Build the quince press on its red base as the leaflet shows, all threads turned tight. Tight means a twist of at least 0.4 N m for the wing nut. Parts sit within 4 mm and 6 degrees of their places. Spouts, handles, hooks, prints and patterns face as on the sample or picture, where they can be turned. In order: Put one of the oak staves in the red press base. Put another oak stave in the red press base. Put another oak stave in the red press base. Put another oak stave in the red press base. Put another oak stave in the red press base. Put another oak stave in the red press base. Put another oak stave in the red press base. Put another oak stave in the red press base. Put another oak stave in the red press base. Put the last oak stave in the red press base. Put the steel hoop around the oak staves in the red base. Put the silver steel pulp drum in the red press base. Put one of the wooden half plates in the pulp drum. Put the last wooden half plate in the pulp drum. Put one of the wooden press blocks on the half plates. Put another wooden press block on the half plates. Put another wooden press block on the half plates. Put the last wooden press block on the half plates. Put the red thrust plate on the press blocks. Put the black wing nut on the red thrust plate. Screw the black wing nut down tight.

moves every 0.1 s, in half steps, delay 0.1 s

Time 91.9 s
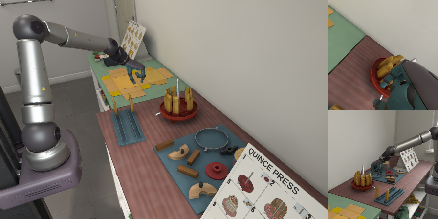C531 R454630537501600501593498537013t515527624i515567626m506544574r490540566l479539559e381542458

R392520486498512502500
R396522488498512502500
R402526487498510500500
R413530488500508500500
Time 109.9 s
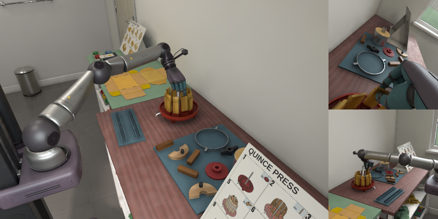C531 R514641518521597493529487405000t515539624i516557625m507545563r490543556l478542551e422597492

R500520498
R500522498
R500524496502500500500
R500524496
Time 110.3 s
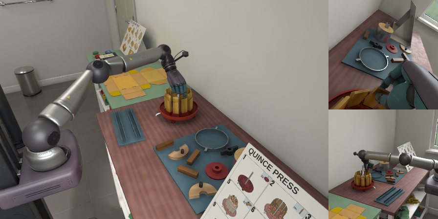C531 R514644518520598498530492405000t515539624i516557625m507545563r490543556l478542551e421597493

R498522496
R498514498
hold
hold
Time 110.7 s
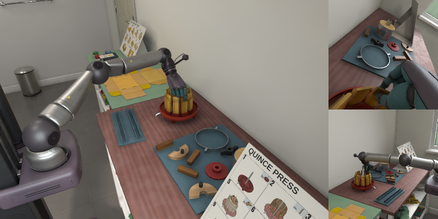C531 R514648518520598498530492405000t515539624i516557625m507545563r490543556l478542551e420598493

R500500496t502514496
hold
hold
Rt501507498i501493498
Rt500500499i500499500
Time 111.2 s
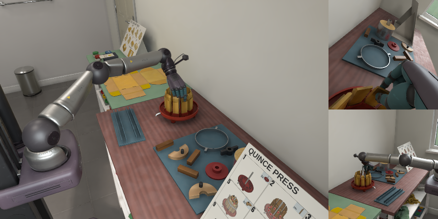C531 R514648518520598498530492405000t516539625i516557625m507545563r490543556l478542551e420598493

Rt500498500i500502500
Rt500496500i500503500
Rt500497500
hold
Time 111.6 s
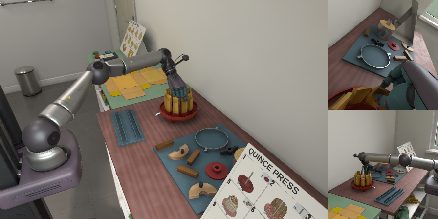C531 R514649518520598498530492405001t515536625i516559625m507545563r490543556l478542551e420598493

Rt500497500m500500503r500499502l500500502
Rm500498507r500498506l501498505
Rt500494500i499505500m500497506r500499505l500499503
R498496498m499499506r500497504l501498505
R498484498m499501504r500498504
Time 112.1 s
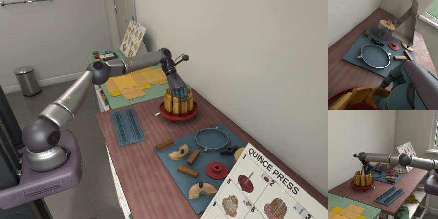C531 R514649518520598498530492405005t515532625i516562625m507543569r490541560l478540555e420598493

R498468498t500498500m500501503
R501444492500498500500m500500502l500500502
R502420484500496500500m500500502r500501502
R512420457500488504500
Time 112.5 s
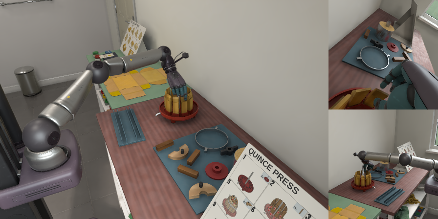C531 R514644518520598498530492405011t515528624i515566625m506544573r490539564l479539558e420596493

R521444420501476506500m500500501e459436494
R530480389501464510500
R532508372499458510500
R534526368497456510500
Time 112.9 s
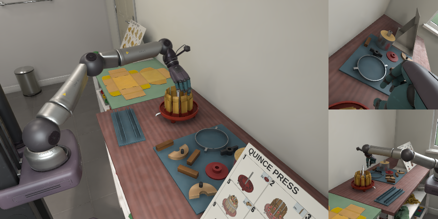C531 R517634508517599501542494409011t515528624i515566625m506544574r490540566l478539559e415586491

R534536368497458510500
R534538372497458510500
R532540374497458508500
R533542376497460508500
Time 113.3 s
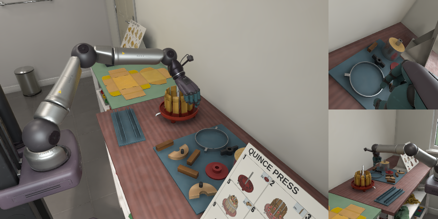C531 R523640486509600503564497423011t515528624i515566625m506544574r490540566l478539559e413575486

R529544383495462507500
R528550393495464507500
R525556403495466507500
R522562416497472506500
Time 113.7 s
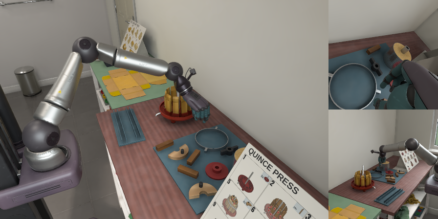C531 R529647466504600502580498440011t515528624i515566625m506544574r490540566l478539559e419567478

R517570428496478504500
R511568449498484502500
R507560469
R502544484500496500500
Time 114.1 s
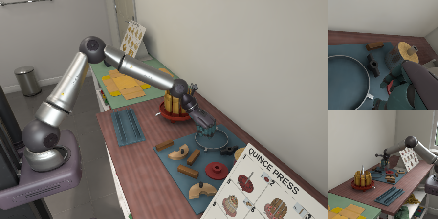C531 R532659453500600500588500453011t515528624i515566625m506544574r490540566l478539559e428566471

hold
R500508496
hold
hold
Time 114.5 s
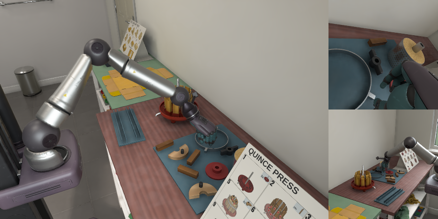C531 R533665451500600500589500454011t515528624i515566625m506544574r490540566l478539559e431568470

R500512498500498500500t500503499i500497499
R500526498500496500500t500508498i501492498m500500498r500500499l501500499
R500540498t500503500i500498500m499500500r500500501l501500500
R500544498t501505499i501495499m500500499r500500499l500500499
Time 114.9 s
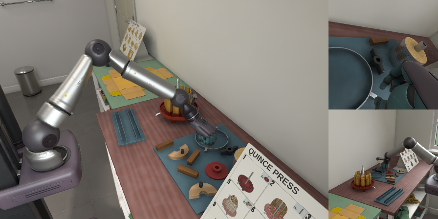C531 R533668451500600500590500455004t515532623i516561624m506543573r490540565l479539559e432569470

R500542496t501508498i501492498m500500497r500500497l500500497
R498536496t500497501i500502501m500500501r500500501l500500501
R498524498i499506502r500500502
Rt499493502i499507502r500500502l500500502
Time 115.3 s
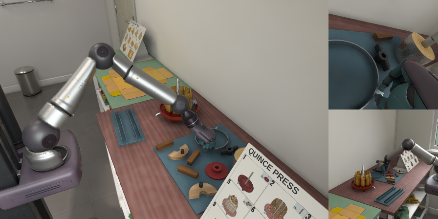C531 R533674451500600500590500456002t516534623i516560625m506543573r490540565l479539558e434572471

Rt499497500
Rt500506500i500496500
hold
Ri500495500
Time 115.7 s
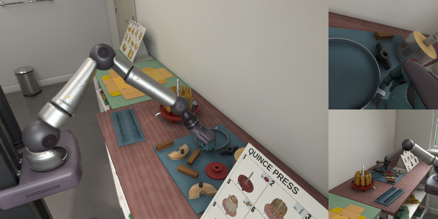C531 R533675451500600500590500456005t515533624i516561626m506543574r490540566l478539559e435573472

Rt500505500i501494500
Rt500505500i501494500
Rt500503499i501496499
Rt501508497i502491496m500500498r500501498l501500499
